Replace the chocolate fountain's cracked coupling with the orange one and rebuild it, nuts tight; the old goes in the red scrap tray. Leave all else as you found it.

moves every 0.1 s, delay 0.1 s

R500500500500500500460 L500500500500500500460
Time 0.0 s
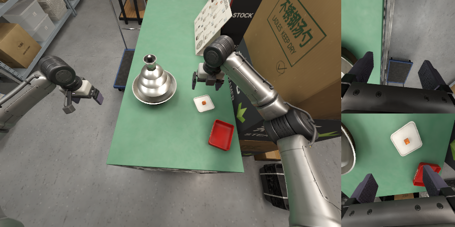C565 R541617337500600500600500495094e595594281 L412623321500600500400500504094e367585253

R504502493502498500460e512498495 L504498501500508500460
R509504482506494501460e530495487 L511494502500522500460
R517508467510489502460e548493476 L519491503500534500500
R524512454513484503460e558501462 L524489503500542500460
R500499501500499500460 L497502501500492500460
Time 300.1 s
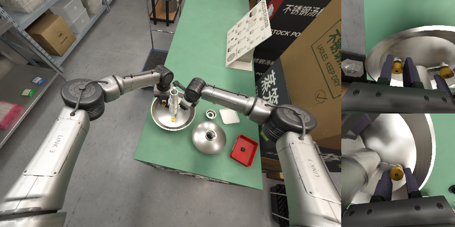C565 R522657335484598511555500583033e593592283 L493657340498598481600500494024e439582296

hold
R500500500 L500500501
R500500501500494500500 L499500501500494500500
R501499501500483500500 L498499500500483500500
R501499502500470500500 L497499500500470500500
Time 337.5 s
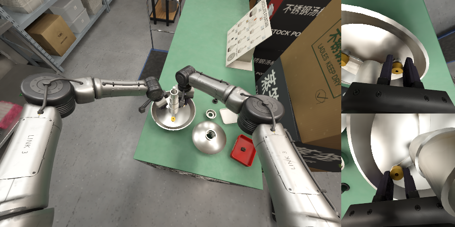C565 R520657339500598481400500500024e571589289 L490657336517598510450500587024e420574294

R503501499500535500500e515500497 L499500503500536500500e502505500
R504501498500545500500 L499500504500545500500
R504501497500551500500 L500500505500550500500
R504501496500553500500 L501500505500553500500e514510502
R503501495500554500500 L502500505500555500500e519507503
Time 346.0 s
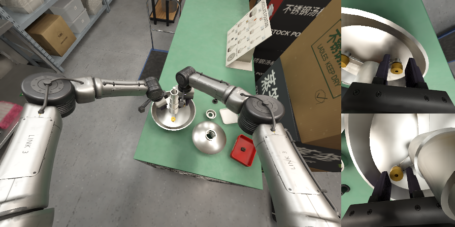C565 R519658339500598481400500499034e571589289 L490658335516598510449500586034e421574294

hold
R499501500500500500466 L500500500500500500466
hold
R500500500
hold
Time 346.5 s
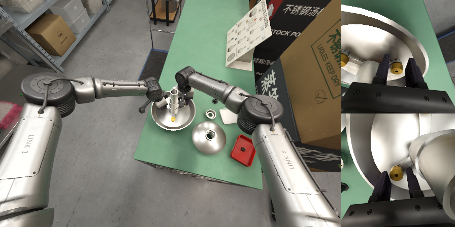C565 R519658339500598481400500497034e570589289 L490658335516598510448500585031e420574294

hold
hold
hold
hold
R500500501500502500500 L500500500500501500500
R501500501500511500500 L500500501500510500500
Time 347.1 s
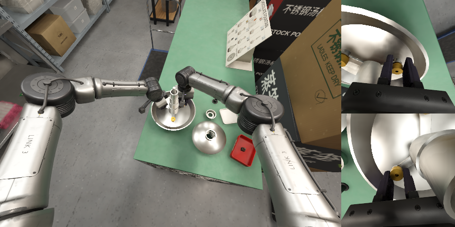C565 R519658339500598481400500497023e570589289 L490658335516598510448500586023e420574294

R502500500500523500500 L500500502500522500500
R503500499501536500500 L500500504500536500500
R504500499501545500500e521501496 L500500505500546500500e504508501
R504500498500551500500e523500496 L501500505500551500500e509509501
R504500497500553500500e525500494 L502500505500553500500e513510502
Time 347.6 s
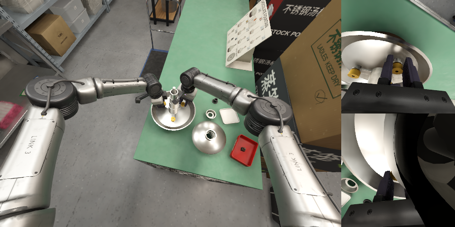C565 R521658339490598484415500553022e576590288 L490658337519598499503500600022e421577294

R503500496500555500500e525500494 L503500505500555500500e518510501
R502500495500556501500e523499493 L504500504500556500500e522508504
R501500495500556501500e520499494 L505500503500556500500e524507503
R500500495500555501500e516499495 L505500502500555500500e524506502
R499500495500551501500e512499496 L505500501500552500500e523504502
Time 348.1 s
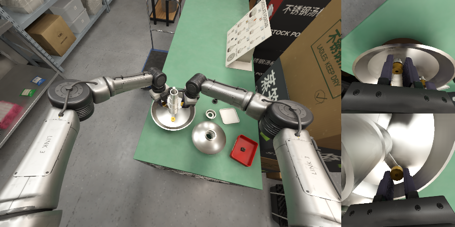C565 R522658337481598500500500600022e589589285 L491658339509598483586500551022e430581295

R499500496500546501500e507499498 L505500500500547500500e520501501
R499500497500534501500 L503500500500534500500e514500501
R499500499500517500500 L502500500500516500500
hold
R500500500
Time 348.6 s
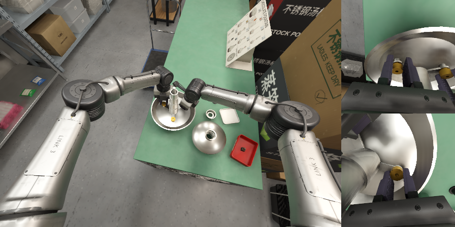C565 R522658335484598511555500583022e592589284 L493658340499598481600500494022e439582296

hold
R500500500500500500511 L500500500500500500511
hold
hold
hold
hold
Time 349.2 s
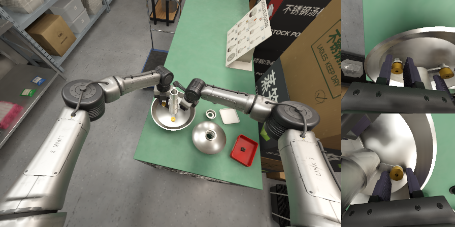C565 R522658335484598511555500583033e592589284 L493658340499598481600500494030e439582296

hold
R500500500500494500500 L499500500500494500500
R501500501500483500500 L498500500500484500500
R501500503500470500500 L497500499500470500500
R501500504500458500500 L496500499500457500500e482498499
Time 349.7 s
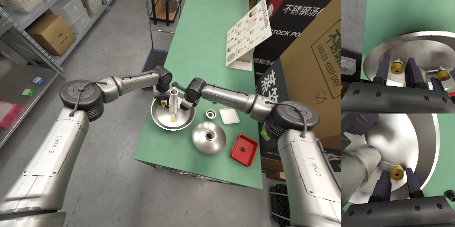C565 R522658335483598508541500591033e592589284 L492658340502598481599500510033e437583296

R500500505500450500500 L495500498500450500500e477495498
R499500505500446500500 L495499497500447500500e476494498
R498500505500445500500 L496500496500446500500e476493497
R498500505500446500500 L497500496500446500500e479492497
R497500504500446500500 L498500496500446500500e482490497
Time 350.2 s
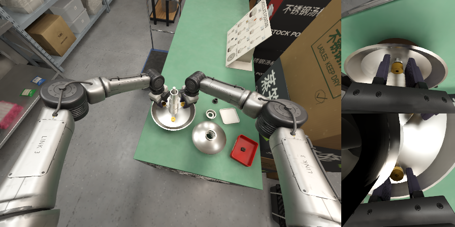C565 R522658338483598491451500587033e586589286 L490658338516598491551500586033e426580295

R496499503501447500500 L499500496500447500500e488489499
R496500503501448500500 L500500495499448500500e493489500
R497500502500452499500 L501500495499452499500e496488500
R496500501500458499500 L501499496500457499500
R497500501500473500500 L500500498500473500500
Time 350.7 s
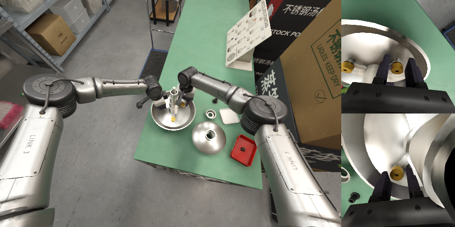C565 R520658339497598481401500514033e573589289 L490658336518598507463500593033e421575294

R500501500500489500500 L501500499500489500500
hold
R500500500
R499500500500501500467 L499500500500501500467
hold
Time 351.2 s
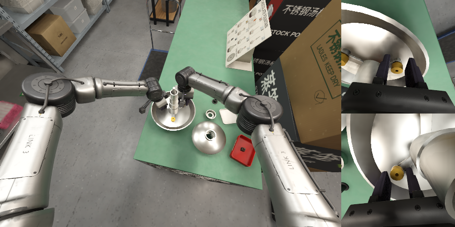C565 R519658339501598481400500497033e570589289 L490658336516598510448500585033e421574294

hold
hold
hold
hold
R500500500500501500500 L500500500500501500500
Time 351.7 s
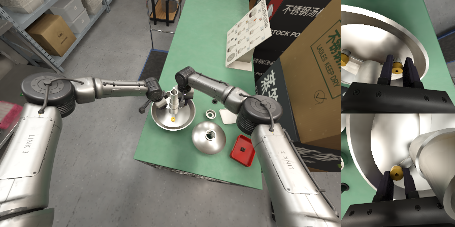C565 R519658339501598481400500498023e570589289 L490658335517598510448500585023e420574294

R501500500500509500500 L500500501500509500500
R502500500501521500500 L499500502500521500500
R503500499501535500500 L499501503500535500500
R504500498500545500500e521500497 L500501504500545500500
R504500497500551501500e524500497 L501501505500550501500
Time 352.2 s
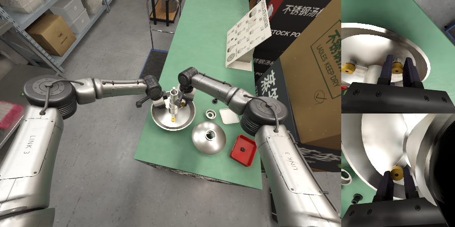C565 R520658339494598483406500535023e574590288 L490658336519598503483500599023e420576294

R503500497500553501500e526501494 L502500505500553500500
R503500496500554500500 L503501505500555500500
R502500495500555500500e523498494 L503501504500556500500e522507503
R501500495500556500500e520497495 L504501503501556500500e524505503
R500500495500556501500e516497495 L505500503501555500500e525504504
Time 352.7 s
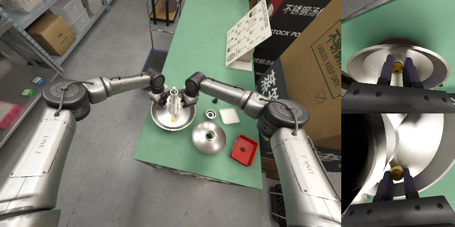C565 R522658337482598496477499597023e586589286 L491658339513598485573501568023e427581295

R499500495500553501500 L505500502500552500500e523504501
R499499496499548501500 L505500501500548500500e521503501
R498499497499536501500 L504500500500537500500e516501501
R499499498500520500500 L502500500500520500500
R500500499500507500500
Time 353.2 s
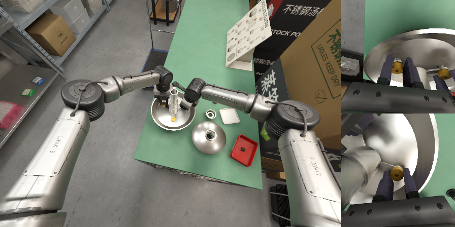C565 R522658335484598511553500585024e592588284 L493658340499598480600501496024e438582296

hold
hold
R500500500499501500510 L500500500500501500510
hold
hold
hold
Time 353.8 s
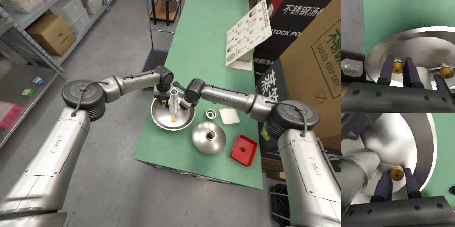C565 R522658335484598511555500583033e592588284 L493658340499598480600500494024e439582296

hold
hold
R500500500500495500500 L499500500500495500500
R501500501500484500500 L498500500500484500500
R501500502500472500500 L497500500500472500500
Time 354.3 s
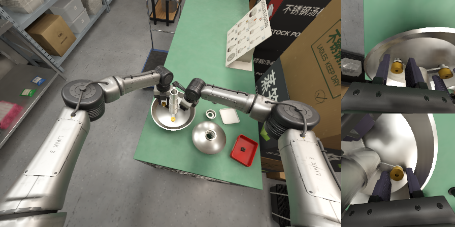C565 R522658335484598510550500586034e592588284 L493658340500598480600500500034e438582296

R501500503500463500500 L497500499500463500500e484498499
R500500504500460500500 L496500499500460500500
R500499504500462500500 L496500499500462500500
R500499503500470500500 L497500498500471500500e487496499
R500500501500484500500 L499500498500485500500
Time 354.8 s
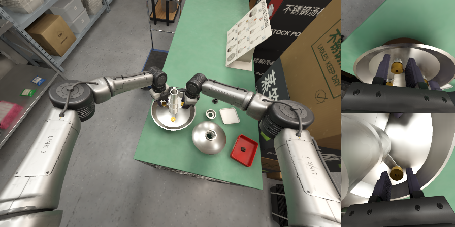C565 R522658337481598498488500599034e589589285 L491658339511598484580500560034e431582295

L500500500
hold
hold
R500500501500500500466 L500500500500500500466
hold
R500500500
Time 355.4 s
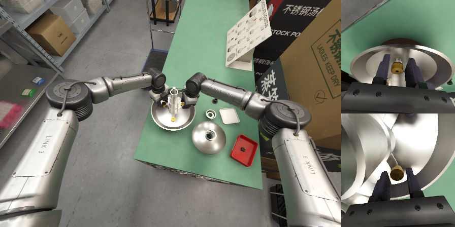C565 R522658337481598496480500598034e588589285 L491658339513598485575500566034e429581295

hold
hold
hold
R500500500501506500500 L501500500500505500500
R501500499501517500500 L502500501500517500500
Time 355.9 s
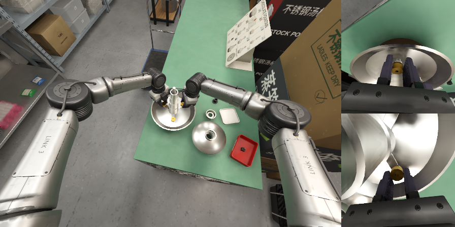C565 R522658337481598496480500598024e588590285 L491658339513598485575500566024e429581295

R501500498500528500500e508498498 L503500501500528500500
R500500497500537500500 L503500501500537500500
R499500496500541500500 L503500502500541500500
R498500497500539501500e505497499 L503500502500539500500e518499502
R498500498499530501500 L503500501501530499500
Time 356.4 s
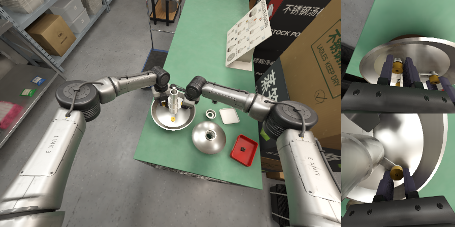C565 R522658336482598507530499595023e592589284 L492658339504598481598500521023e435583296

R499500499499517500500 L502500500501517499500
hold
L500500500500502500500
hold
Re501506498
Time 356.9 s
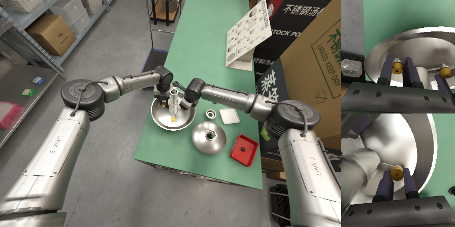C565 R522658335484598511554500584023e592588284 L493658340499598481600500495023e438582296

Re502518494
Re502527490
Re500530489
Re498531488
Re496531488
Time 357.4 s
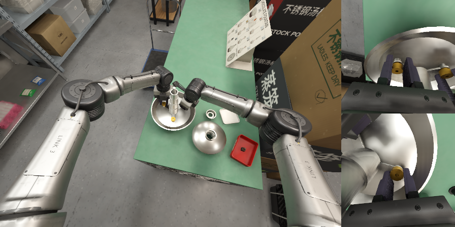C565 R522658335484598510554500584023e592598281 L493658340499598481600500495023e438582296

Re494531487
Re491530487
Re489529486
Re487528486
Re485528486
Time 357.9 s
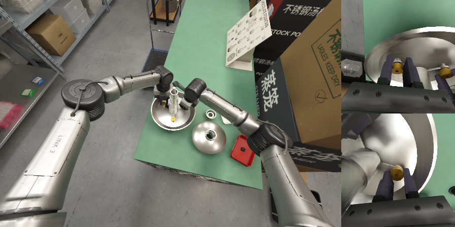C565 R522658335484598511554500584023e589613274 L493658340499598481600500495023e438582296

Re483526487
Re481525487
Re486517490
hold
hold
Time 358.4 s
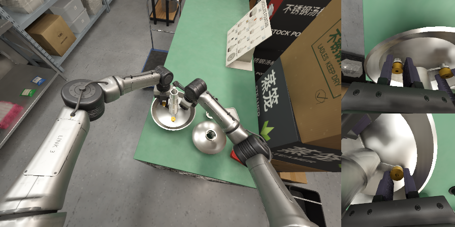C565 R522658335484598511554500584023e580625268 L493658340499598481600500495023e438582296

hold
R500500500500501500510 L500500500500501500510
hold
hold
hold
hold
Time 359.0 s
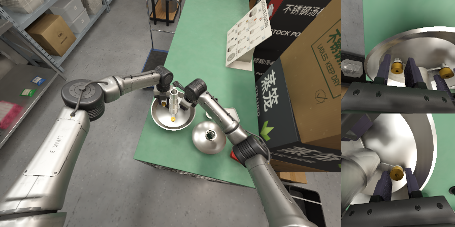C565 R522658335484598511555500584033e580626268 L493658340499598481600500494033e438582296

hold
R500494500 L500494500
R501483499 L500483500
R509471496500501501500 L494472500502500500500
R523464488500502501500 L483465499505500500500
R529467476500508500500 L475467495511501499500e456469497
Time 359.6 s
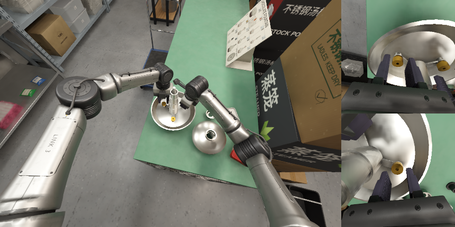C565 R523651334484598511556500583033e582624269 L492651340499598482600500494033e435578296

R522476461499517499500e534500485 L477478488521503497500e449468492
R515483451499524500500e539495485 L480488482529504496500
R515487445500527501500e546488484 L482491479533505495500
R518490444501526502500e550481482 L483489479535505494500
R526495449504517504500e555480472 L481490478534507493500
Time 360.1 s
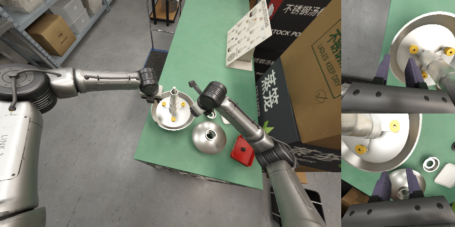C565 R535638314488598516579500562033e602622262 L481640333503597523599499488033e411563291

R536500457507507506500e556486457 L479491478531509492500
R544504466510499507500e557490442 L474494477530513491500e442531464
R547507473512492508500e556486431 L467497476530517489500e428551443
R541507480511490507500e547480438 L461498477529519488500e429549428
R529505486508492505500 L461499478526520489500e440535425
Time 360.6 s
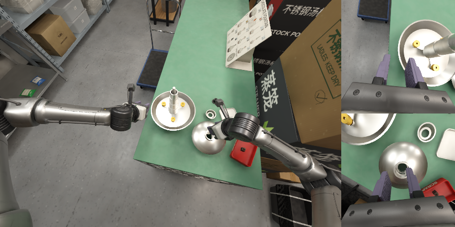C565 R554638294479592532585501553033e631614237 L468636321527567569594496467033e381574273

R518502493506495503500 L464500482522519491500e455525430
R509500498503497501500 L470501485517515493500
L479503489512511496500
R500500501 L489502496
L496501500502502500500
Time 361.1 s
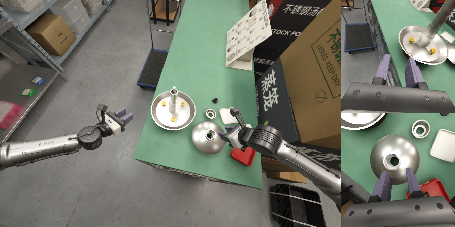C565 R563639290471588538580500560033e642606224 L452635311557534575580499440033e360585242

hold
hold
B500500497
L500500501 B500500487
B500500470
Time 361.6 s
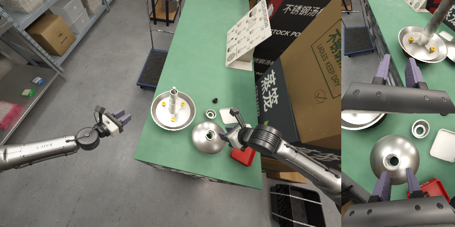C565 R563639290472588538580500560033e642607224 L451636311558533574579500438033e360585240

B500500453
B500500441
B500500434
B500500433
B500500438
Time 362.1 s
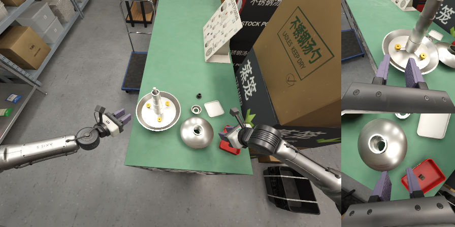C565 R563639290472588538580500560033e642607224 L451636311558533574579500438033e360586240

B500500449
B500500464
B500500482
hold
hold
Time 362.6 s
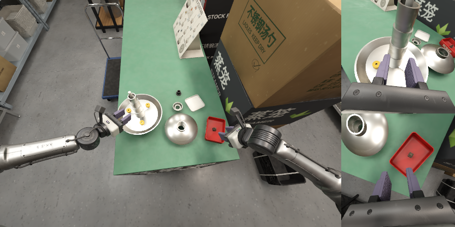C565 R563639290472588538580500560033e641607224 L451636311558533575579500439033e360586240

hold
hold
L505503506500500500539
L510505513
L512505515
